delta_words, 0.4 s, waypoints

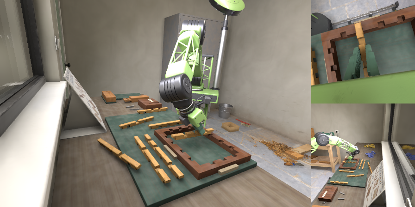R 204 303 609, 54 80 26, 44 0 -90, 14. Base. Camera 365, 1 29 96, 100 -5 0

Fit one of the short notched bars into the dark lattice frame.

R down 6 away 1 tipaway 0 close 14 B500500500
